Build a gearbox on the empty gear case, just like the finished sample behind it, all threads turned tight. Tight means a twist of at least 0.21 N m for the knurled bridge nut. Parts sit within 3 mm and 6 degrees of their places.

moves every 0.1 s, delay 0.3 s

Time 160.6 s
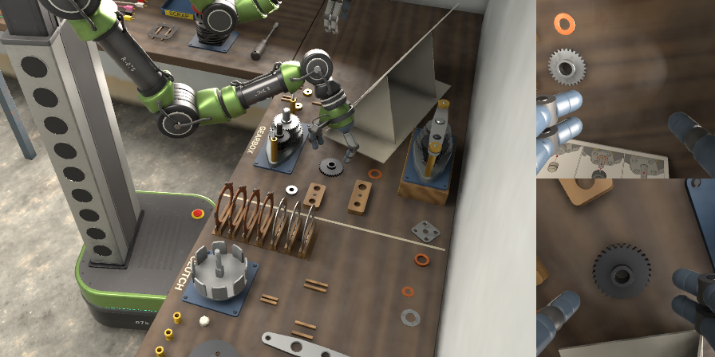C546 R536743506498600501426498567072t500455645i512544646m488544646e441709507 L550720622500600500551500586067t500543645i512458647m488458647e463703610

hold
hold
R500498500
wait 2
R499499500
hold
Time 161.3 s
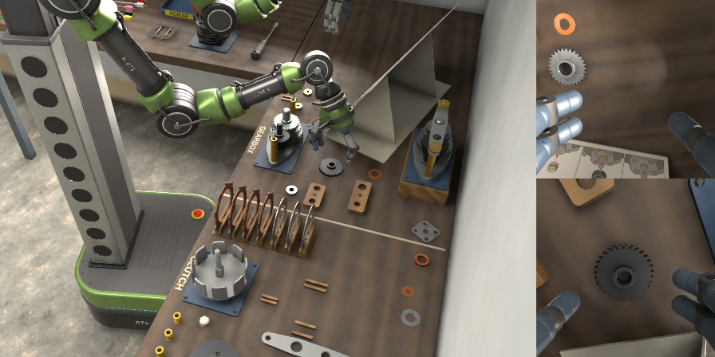C546 R537744506498600501426498567072t500455645i512544646m488544646e441709507 L550720622500600500551500586067t500543645i512458647m488458647e463703610

hold
R499505500
R499512500
R499522500
R499528499
R499527499
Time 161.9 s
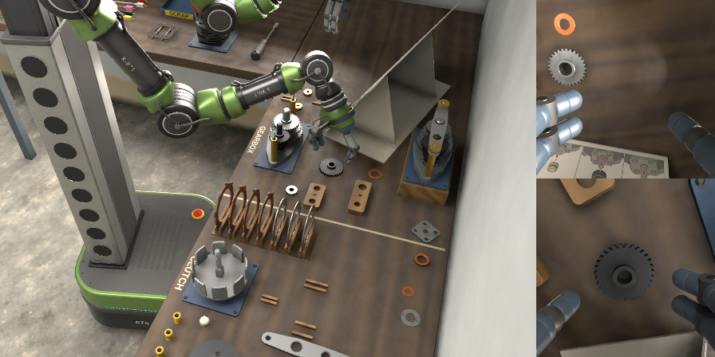C546 R537745506498600501426498567072t500455645i512544646m488544646e441709507 L550720622500600500551500586067t500543645i512458647m488458647e463703610

R499522499500500499500
R499513500
hold
hold
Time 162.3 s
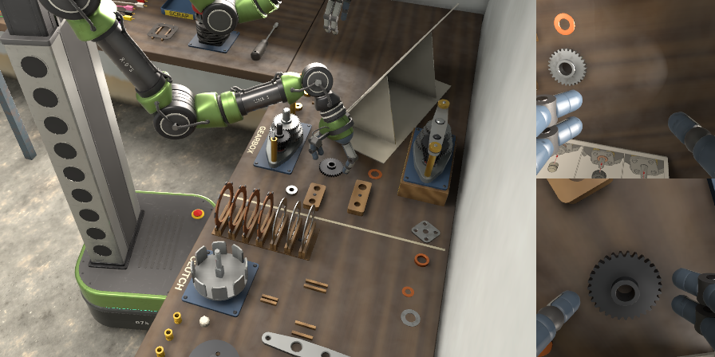C546 R537754506498600501426498567072t500455645i512544646m488544646e439709507 L550720622500600500551500586067t500543645i512458647m488458647e463703610

hold
R499500500t500505500i500495500m500495500
hold
Rt500505500i500495500m500495500
Rt500505500i500495500m500495500
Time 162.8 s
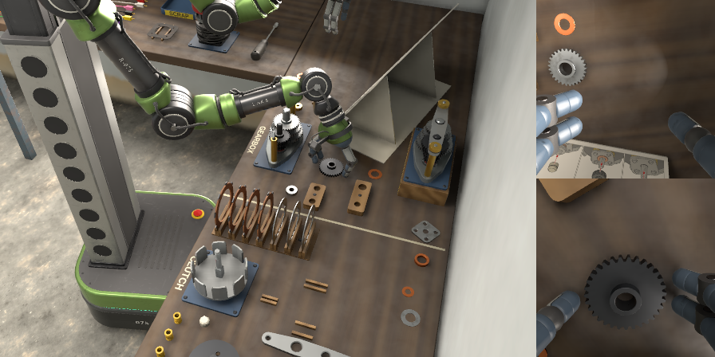C546 R537755506499600501426499567072t500455645i512544646m488544646e439710507 L550720622500600500551500586067t500543645i512458647m488458647e463703610

Rt500505500i500495500m500495500
Rt500505500i500495500m500495500
Rt500505500i500495500m500495500
Rt500501500i500495500m500500501
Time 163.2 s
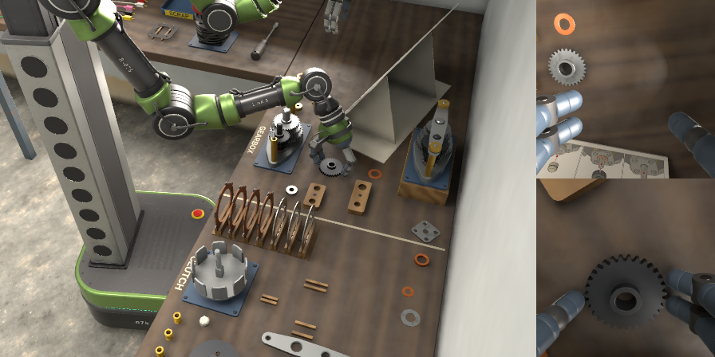C546 R537755506499600501426499567061t500460645i512538646m488537646e439710507 L550720622500600500551500586067t500543645i512458647m488458647e463703610

Rt500506499m500496499
Rt500520496i500486497m500485497
Rt500533489i500476493m500475493
Rt500536487i500473492m500473492
R498498500i500472492m500471492
R498496500t500528490i500475493
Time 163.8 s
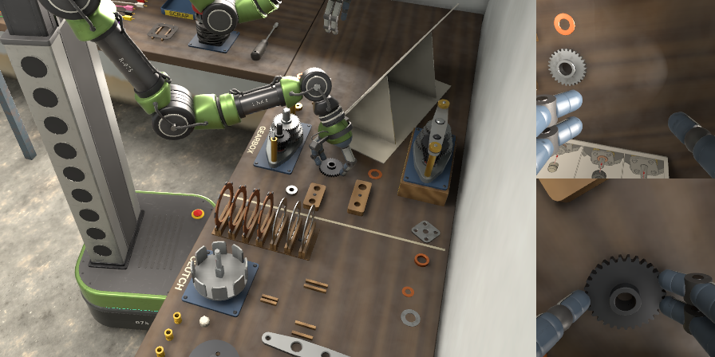C546 R537755506499600501426499567051t500465645i512533646m488533646e439710507 L550720622500600500551500586067t500543645i512458647m488458647e463703610

R499487499t500529490i500474493
R499476500t500530489i500474492m500474492
R497464501
R491454504
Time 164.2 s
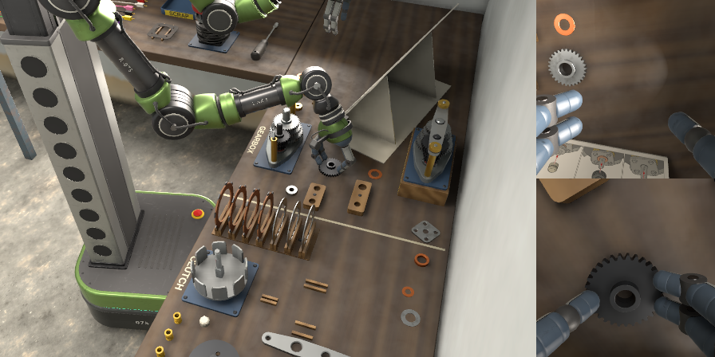C546 R536754506499600501426498567041t500471643i512529646m488529646e439710507 L550720622500600500551500586067t500543645i512458647m488458647e463703610

R483450507500499500500
R473449511
R463454515500498501500
R455460518500497501500
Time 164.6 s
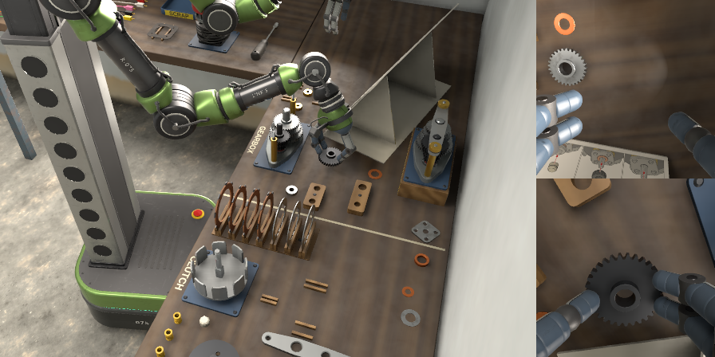C546 R535742507499600501426499567041t500471644i512529646m488529646e440709507 L550720622500600500551500586067t500543645i512458647m488458647e463703610

R450468520500497501500
R448477521500496501500
R451486519500496501500
R456494517500496501500
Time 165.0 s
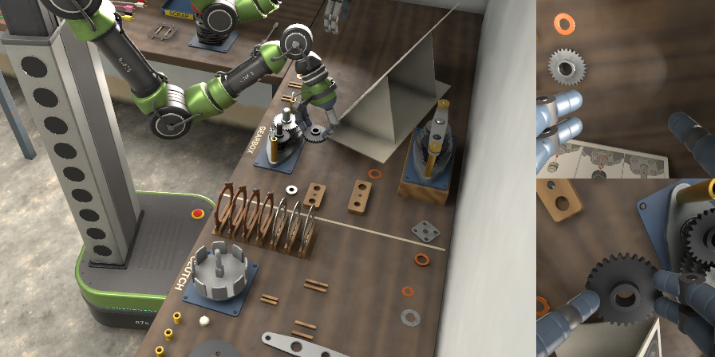C546 R523728512499600501424498565041t500471644i512529646m488529646e436711508 L550720622500600500551500586067t500543645i512458647m488458647e463703610

R466500513500497501500
R476504509500498501500
R486505505
hold
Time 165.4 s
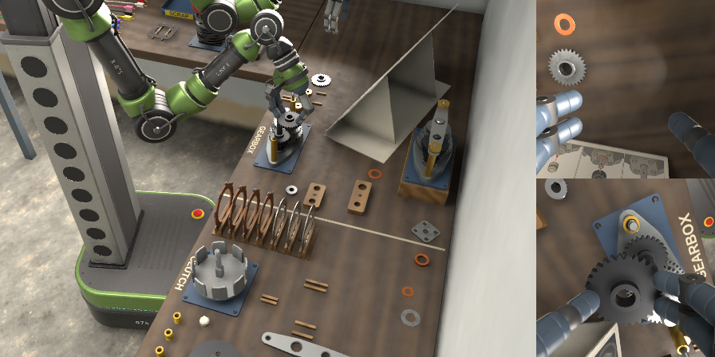C546 R506723519498600501421498561041t500471644i512529646m488529646e424714509 L550720622500600500551500586067t500543645i512458647m488458647e463703610

hold
hold
hold
R499501500
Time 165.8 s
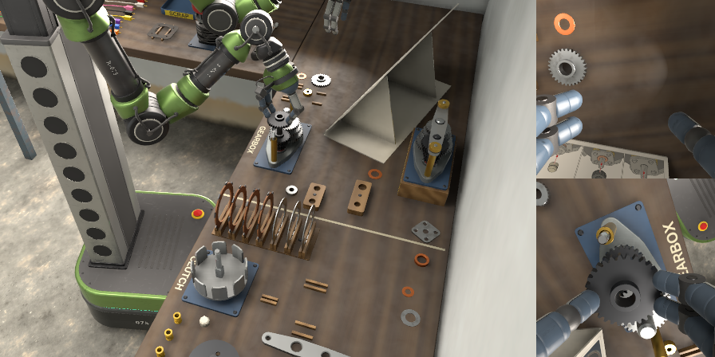C546 R503725521498600501420498561041t500471644i512529646m488529646e421715509 L550720622500600500551500586067t500543645i512458647m488458647e463703610

R498503500
R498505500
R499506500
R499506500
R499507499
R499509499
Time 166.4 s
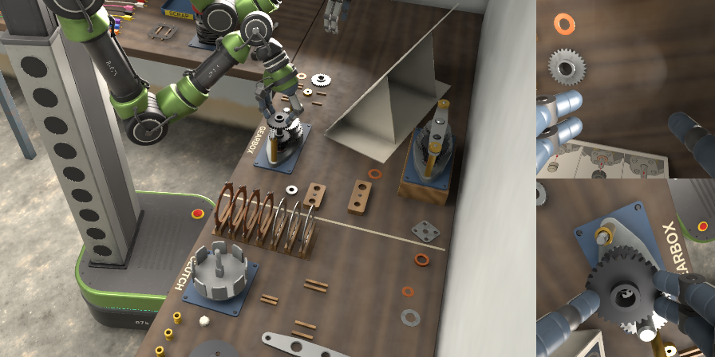C546 R503726521498600501420498560041t500471644i512529646m488529646e420715508 L550720622500600500551500586067t500543645i512458647m488458647e463703610

R499513499
R498515500
R498514500
R499511500
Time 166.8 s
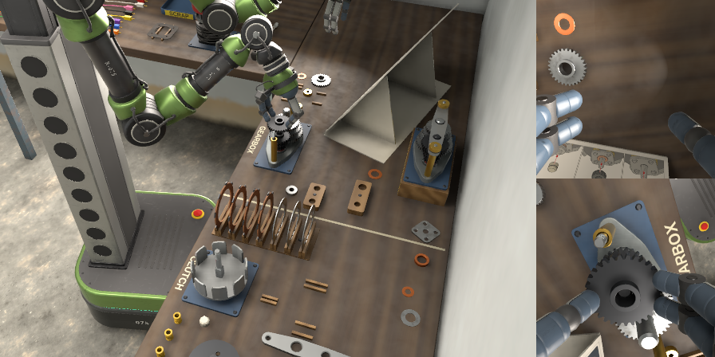C546 R503729521498600501420498560041t500471644i512529646m488529646e418716508 L550720622500600500551500586067t500543645i512458647m488458647e463703610

R499507500
hold
hold
hold
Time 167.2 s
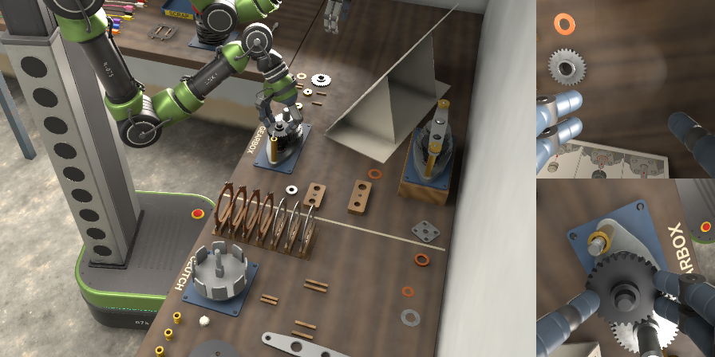C546 R503734521498600501420498561041t500471644i512529646m488529646e416716507 L550720622500600500551500586067t500543645i512458647m488458647e463703610

R499499500499499500500 L497502497
Rt500522493i500482495m500482495 L495506494500501500500
Rt500504500i500497499m500497499 L492512488500502500500
Rt500491502i500508500m500507500 L489518483
Rt500489502i500510500m500509500 L486525477500503500500
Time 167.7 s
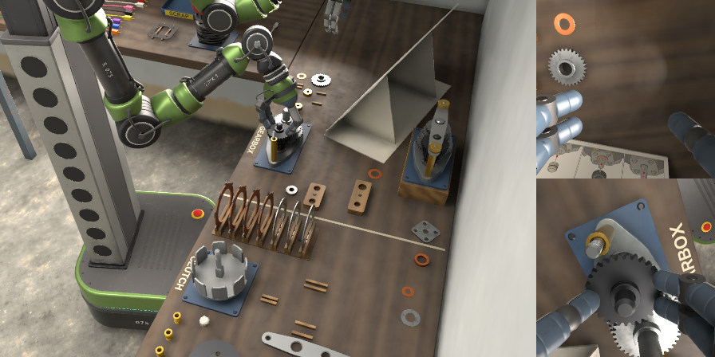C546 R503735521498600500420498560041t500471644i512529646m488529646e416716507 L550721621500600500551500586067t500543645i512458647m488458647e463703610

R499497499t500488501m500510500 L483531472499504500500
R499494499i500504500m500505500 L481535469499505501500
R499488500t500499500 L481535468499505501500
R499481500 L482531471499504501500
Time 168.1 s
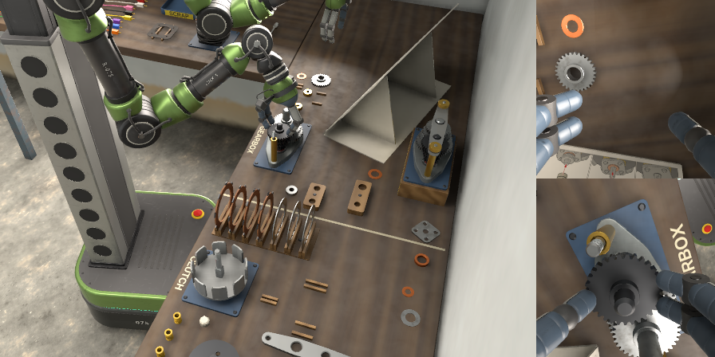C546 R503734521498600500420498560055t500463645i512536646m488535646e416716507 L546727616500600500553500585067t500543645i512458647m488458647e457707608

R499476499 L485526475499504500500
R498476492500502500500 L488520482
R496479482500506500500 L492514488500502500500
R494483469500510499500 L495508493
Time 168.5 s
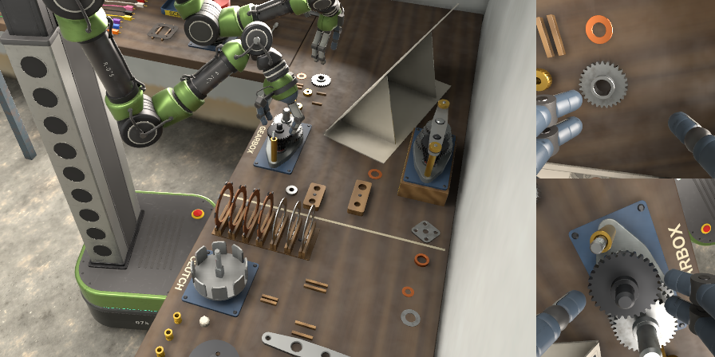C546 R503730521498600500420498560061t500460645i512538646m488538646e419716508 L540739605499600499558502581067t500543645i512458647m488458647e449710606

R492486458500514499500
R491488448500518499500
R490489442500521500500
R490489439499522500500
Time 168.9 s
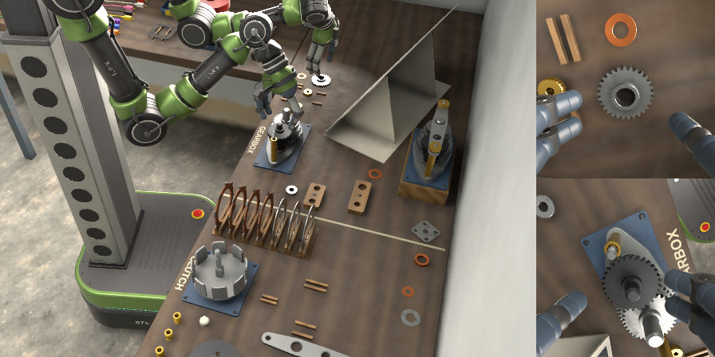C546 R502724516498600500423498564060t500460645i512538646m488538646e420715507 L538744602499600499560502580067t500543645i512458647m488458647e447711605

R490491439499522500500
R490492439499522499500
R489493439499523499500
R489495440498522499500
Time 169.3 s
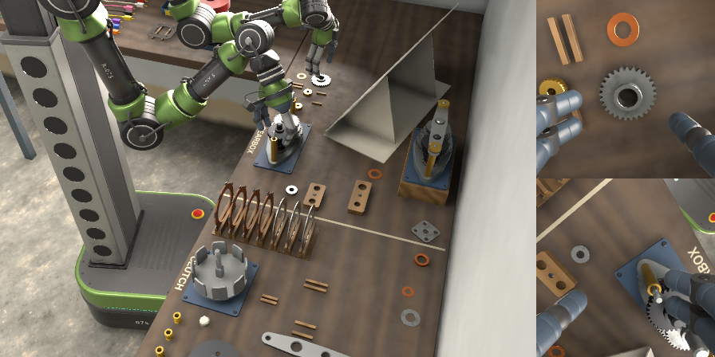C546 R499720497499600501440498580060t500461645i512538646m488538646e420716504 L538744601499600499560502580067t500543645i512458647m488458647e446711605

R490496443498521500500
R492499449499518500500
R493500457499515500500
R494503469499511500500
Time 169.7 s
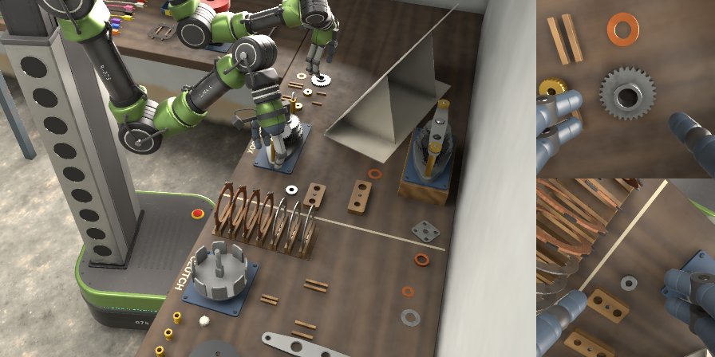C546 R495718474500600501465500594060t500460645i512538646m488538646e422715499 L538744601499600499560502580067t500543645i512458647m488458647e446711605

R495504480499507500500
R497503490499504500500
R498502496
hold
